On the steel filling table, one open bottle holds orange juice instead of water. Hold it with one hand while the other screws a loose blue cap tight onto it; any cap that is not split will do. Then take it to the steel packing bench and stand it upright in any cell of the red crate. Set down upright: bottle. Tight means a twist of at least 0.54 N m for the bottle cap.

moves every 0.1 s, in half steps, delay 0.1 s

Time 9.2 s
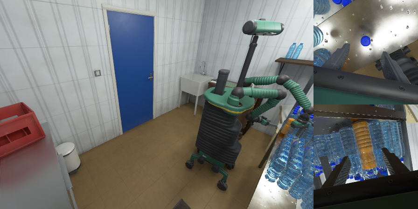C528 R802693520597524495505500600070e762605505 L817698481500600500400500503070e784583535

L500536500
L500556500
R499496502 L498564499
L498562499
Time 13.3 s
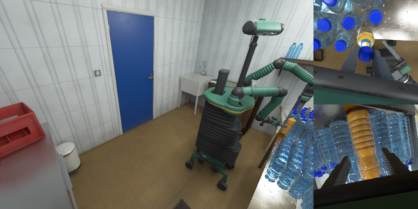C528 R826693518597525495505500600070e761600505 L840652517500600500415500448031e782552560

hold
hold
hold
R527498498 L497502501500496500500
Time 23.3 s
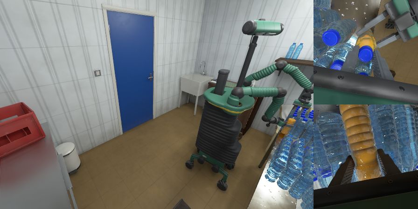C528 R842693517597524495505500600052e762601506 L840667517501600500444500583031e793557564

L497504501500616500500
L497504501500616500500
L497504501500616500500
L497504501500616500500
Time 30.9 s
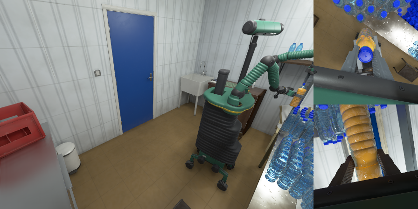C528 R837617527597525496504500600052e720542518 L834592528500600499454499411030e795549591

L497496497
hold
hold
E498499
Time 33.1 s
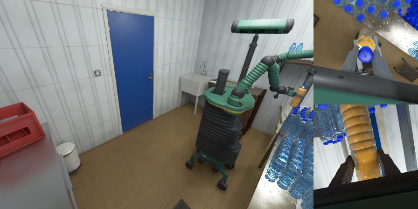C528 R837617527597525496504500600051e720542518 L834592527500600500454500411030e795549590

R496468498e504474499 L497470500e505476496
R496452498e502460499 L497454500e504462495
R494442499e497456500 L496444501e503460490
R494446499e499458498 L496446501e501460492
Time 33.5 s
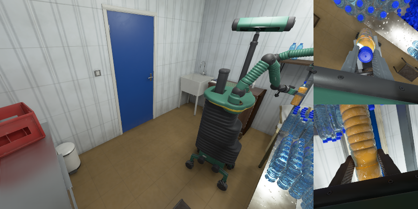C528 R837612527597525496504500600051e719537518 L834587527500600500454500411030e795545590

R496452498e502460499 L496452501e502462493
R496456498e504462499 L497458500e502462496
R496460498e509462498 L497462500e503462498
R496470498e515468496 L497472500e504462502
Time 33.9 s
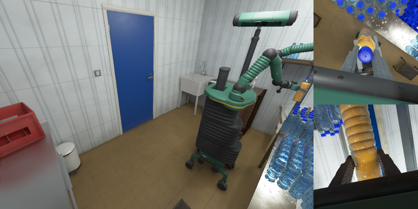C528 R837602527597525496504500600051e718528519 L834577527500600500454500411030e795536590

Re515484496
hold
hold
hold
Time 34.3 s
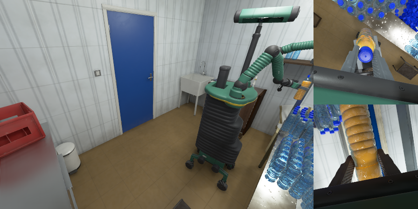C528 R837599527597525496504500600051e720523518 L834574527500600500454500411030e795531591

hold
B500499499
B498496494
B495490487
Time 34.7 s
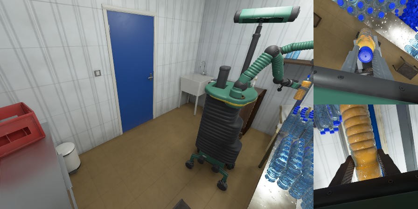C528 R837599527597525496505500600051e720523518 L834574527500600500454500411030e795531590

B491484479
B488479472
B485474464
B483468457
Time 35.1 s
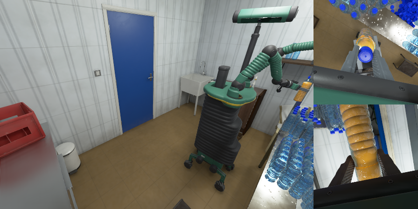C528 R828600517596525490510500599051e709523515 L826574518499600500449499414030e789531582

B480464450
B477460444
B474456439
B471452434
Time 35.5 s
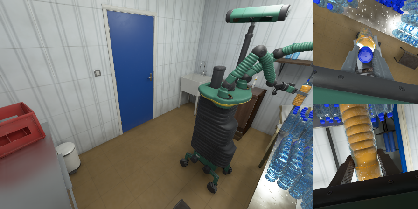C528 R801599493594525476525500597051e684523510 L799574494500600500437500423030e773531564

B469449429
B468447425
B466445422
R494494503 B465443419
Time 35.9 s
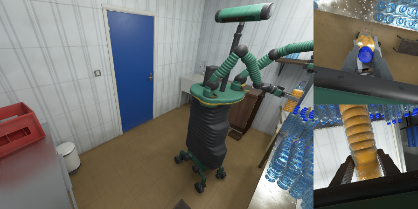C528 R758599468587525456545500589051e647523509 L756574469500600500422500438030e746531543

B464441417
B464441417
B464441417
B464441417
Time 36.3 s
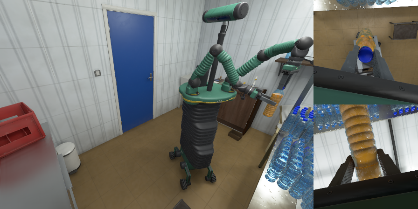C528 R702600450573525436566500575051e605523517 L700574452500600500409500459030e709531527

B464442419
B465444421
B467446424
B469448427
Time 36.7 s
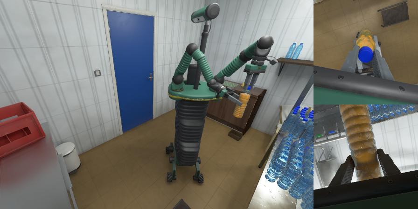C528 R643599448555525420582500557051e567523536 L642574450500600500402500483030e670531520

B471451431
B473454436
L509496503 B475458442
B478462448
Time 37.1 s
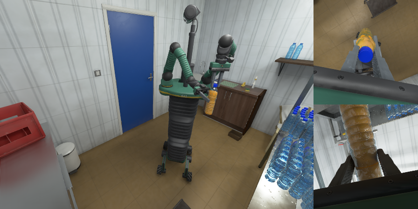C528 R594599457537524410592500538051e538523559 L593574459500600500400500504030e636531521

B481467454
B484472461
B487477468
B490482476
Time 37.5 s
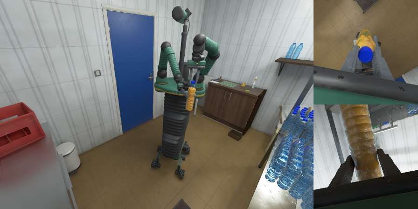C528 R563599469524524406597500525051e522523578 L562574472500600500402500518030e613531526

B493488483
B497494491
B501498497
B505500496
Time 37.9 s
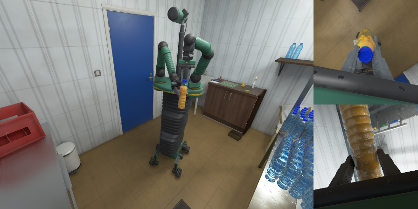C528 R552599475519524405598500519051e517524585 L551574477500600500403500523030e605531529

B510501492
B515501487
B521501483
B526501478
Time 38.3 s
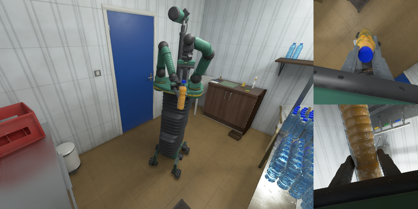C528 R549599471516525404599500517051e514524583 L548574473499600500403500526030e601531525

B531501474
B536501470
B541501465
B545501461
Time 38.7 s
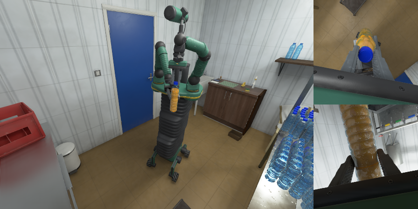C528 R531599461509525403600500509051e506523575 L531574463500600500406500533030e588531510

B549500458
B553500455
B556500452
B560500449
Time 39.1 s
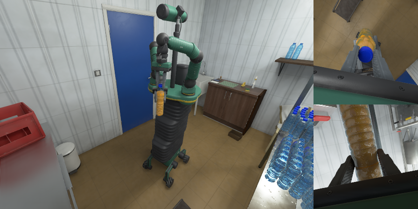C528 R503599447497525403600500497051e493523564 L503574450500600500411500545030e565531489

B563500446
B566500444
B568500442
B570500440
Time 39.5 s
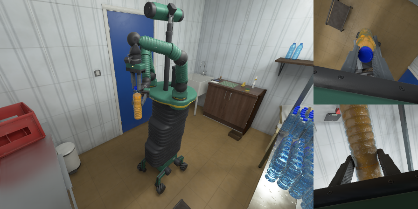C528 R464599435481525405598500481051e473523552 L465574438500600500419500559030e533531467

B571499439
B573499438
B574499437
B574499436
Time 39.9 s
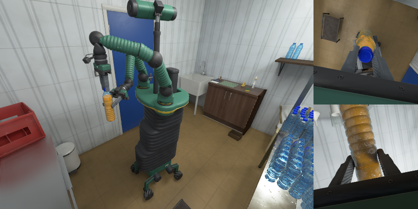C528 R419599429464525410593500463051e449523543 L420574432500600500431500573030e492531448

B574499436
B574500437
B573500438
B572499438
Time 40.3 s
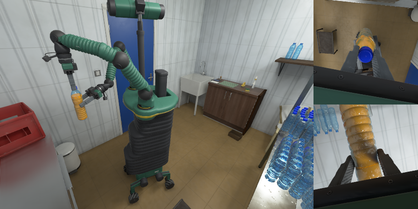C528 R370599433447525419584500446051e422523539 L371574435500600500447500585030e446531437

B571499440
B569500442
B566500443
B563499445
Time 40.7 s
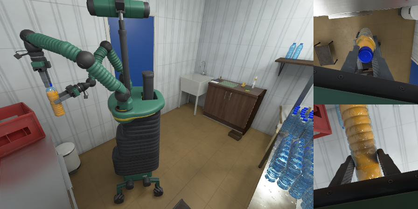C528 R326599445433525430573500431051e396523539 L327574446500600500463500593030e401531435

B561500448
B558500451
B554500453
B550500457
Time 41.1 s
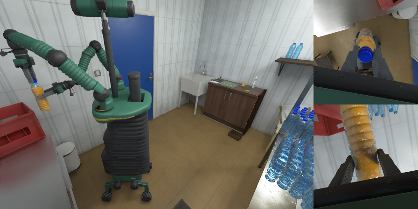C528 R289599462423525441561500420051e374523543 L291574463500600500478500598030e362531440

B546501461
B542501464
B537501468
B532500472
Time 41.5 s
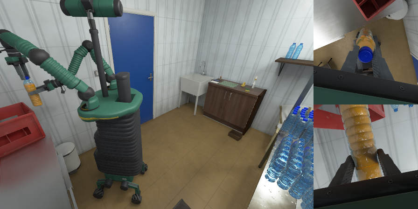C528 R264599478416525451550500414051e358523549 L266574480500600500490500600030e333531447

B527500477
B522501481
B517501485
B512500490
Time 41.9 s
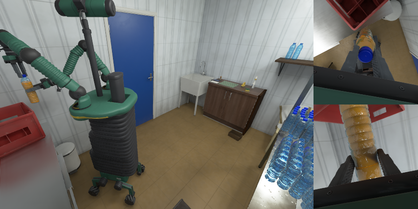C528 R249599490413525458544500410051e349523553 L252574491500600500498500600030e317531454

B507500495
hold
hold
hold
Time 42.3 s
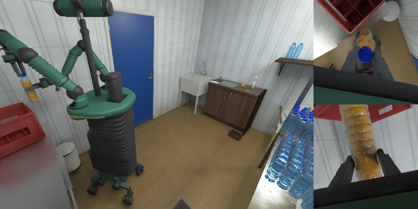C528 R245599493412525459542500409051e346523554 L248574494500600500500500600030e312531455

hold
hold
hold
R503496504500500500518 L503496504500500500500
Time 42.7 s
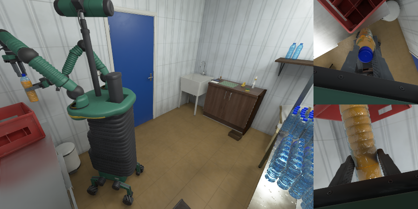C528 R246599493412525459542500409051e346523554 L248574494500600500500500600030e312531455

hold
hold
hold
R519498507498500500530 L507492503500490500500
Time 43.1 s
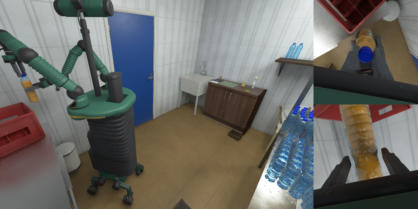C528 R246599493412525459542500409070e346523554 L248574494500600500500500600030e312531455

R546498521 L506492501498470500500
R554496546500504500500 L507492503498448500500
R536494579500512502500 L507494503498430502500
R508496606500520500500 L504492501500428502500
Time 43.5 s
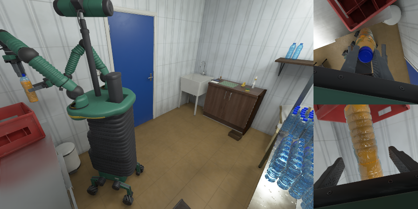C528 R252599497412525460541500409099e351521556 L248574494500600500479501598030e313530457

R477498617500526500500 L499494492500436500500
R461498618500526500500 L491494483500438500500
R463500616500526500500 L486496476500432500500
R473498606500524500500 L485494472500424500500
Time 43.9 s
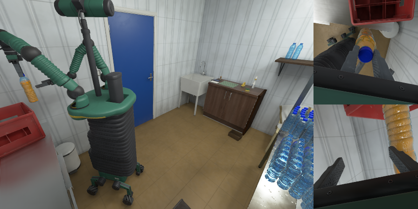C528 R249599520406524474526500404099e354520560 L247574492500600500435500576030e314529458

R482496586500520500500 L489492471498422500500
R490496561500514500500 L491492471498420500500
R499496531 L491492471500420502500
L489494471500422502500
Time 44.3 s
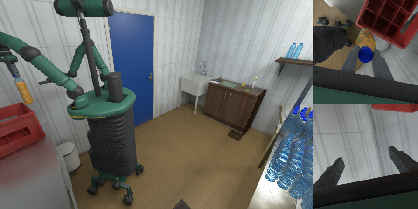C528 R244599537404525487514499401099e354520562 L244574487500600500407500536030e313529459

R504496501 L489494473500426500500e488510498
L490494477498434500500e484512499
L493494483498446500500
L498494490500462500500
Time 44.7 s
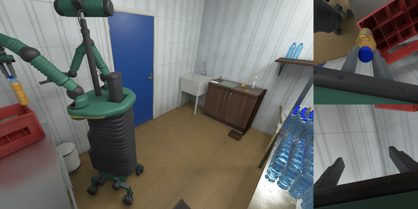C528 R243599539404525488512500401099e354519562 L240574480500600500403500475030e312530459

L504494497500482500500
hold
hold
hold
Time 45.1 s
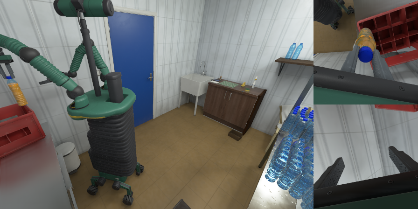C528 R243599539404525488512500401099e354519562 L239574478500600499409500458030e311531459

hold
hold
L507494503
hold
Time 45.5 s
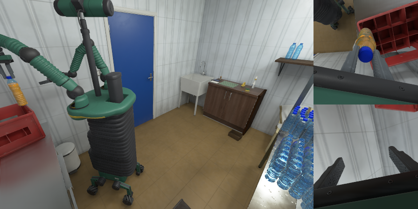C528 R243599539404525488512500401099e354519562 L239574478500600499409500459030e311531459

hold
L506492501500498500500
hold
L503498495
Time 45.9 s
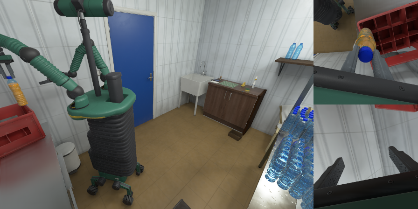C528 R243599539404525488512500401099e354519562 L240574478500600499409500458030e311530459

L499508480502500502500
L496528466
L496554466
L498576476
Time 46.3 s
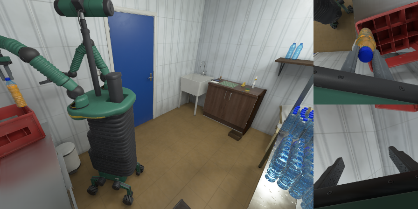C528 R243599539404525488512499401099e354519562 L239577474500600500409500458030e313530456

L503588491
L504594501
L505594503
L505594503
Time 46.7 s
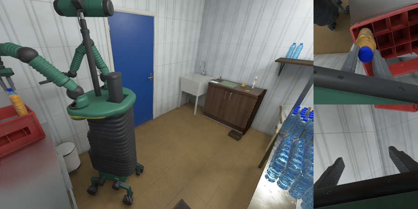C528 R243599539404525488512500401099e354519562 L238597471500600500409500458030e315530453

L504594501
L504594501e479520483
L504594501e475524482
L505594503
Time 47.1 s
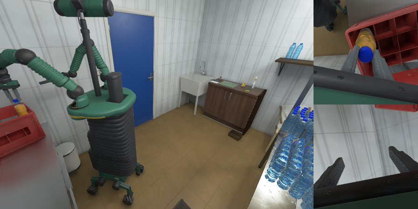C528 R243599539404525488512500401099e354519562 L238619471500600500409500458030e312532450

L505592503
L505584503
L504572501
L504556501
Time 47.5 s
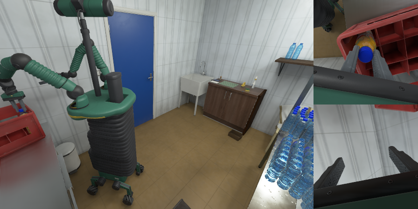C528 R243599539404525488512500401099e354519562 L238640471500600500409500458030e306538448

L504538501
L504526501
L505516503
L504508501
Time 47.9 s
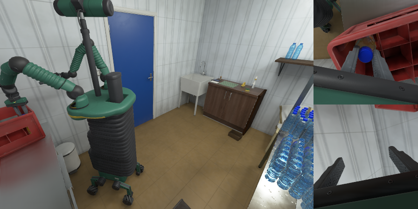C528 R243599539404525488512500401099e354519562 L238651471500600501409500458030e302542447

L504500501
hold
hold
hold
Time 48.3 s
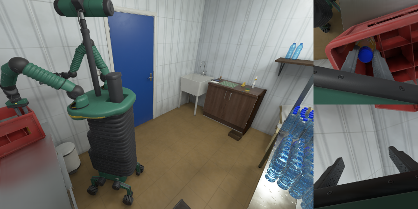C528 R243599539404525488512500401099e354519562 L238652471500600500409500458030e301543447

L502500502
L502506502
hold
hold
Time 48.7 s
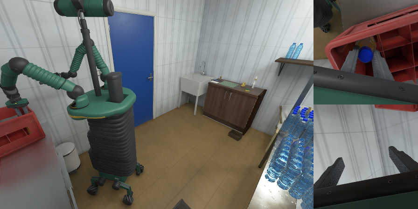C528 R244599539404525488512500401099e354519562 L238652471500600500409500458030e301543447

hold
L502510502500500500522
hold
hold
